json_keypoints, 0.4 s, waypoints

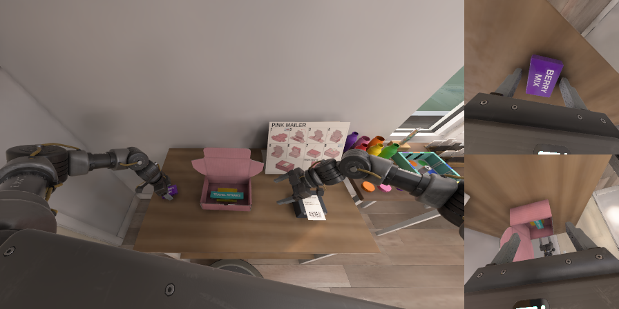R 461 -130 168, -8 66 -74, -99 -12 1, 91. L 445 408 17, 6 -11 -99, 84 54 0, 75. Base. Camera 126 13 770, 64 11 -76, 17 -99 0
{"right": {"points": [471.1, -209.6, 256.8, 516.0, -123.2, 167.5, 406.2, -136.3, 168.1]}, "left": {"points": [437.4, 420.7, 136.1, 485.0, 433.6, 16.8, 404.6, 382.4, 17.2]}, "base": [0.0, 0.0, 0.000]}

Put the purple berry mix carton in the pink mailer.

{"right": {"points": [470.6, -210.1, 256.5, 516.5, -124.4, 167.0, 406.6, -136.2, 167.7]}, "left": {"points": [437.4, 420.7, 136.3, 473.2, 426.1, 17.1, 416.4, 390.0, 17.4]}, "base": [0.0, 0.0, -0.001]}
